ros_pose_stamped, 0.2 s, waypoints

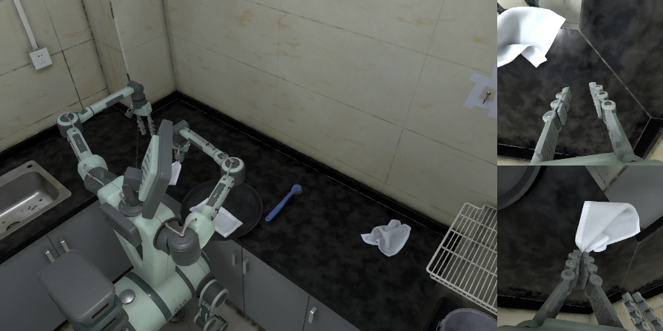R 493 306 824, 13 33 -94, -51 83 22, 3. L 508 548 853, 0 -6 -100, -34 94 -6, 39. Camera -326 -827 2027, 56 48 -68, 65 -76 -1
right_pose: {position: {x: 0.4934, y: 0.3062, z: 0.8244}, orientation: {x: -0.253, y: 0.951, z: 0.143, w: 0.105}}
right_gripper: {position: 0.0032}
left_pose: {position: {x: 0.5076, y: 0.5484, z: 0.8530}, orientation: {x: 0.174, y: -0.984, z: 0.031, w: 0.005}}
left_gripper: {position: 0.0391}

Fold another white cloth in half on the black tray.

right_pose: {position: {x: 0.5134, y: 0.2734, z: 0.7944}, orientation: {x: -0.183, y: 0.973, z: 0.105, w: 0.091}}
right_gripper: {position: 0.0053}
left_pose: {position: {x: 0.5154, y: 0.4912, z: 0.8400}, orientation: {x: 0.105, y: -0.994, z: 0.023, w: 0.004}}
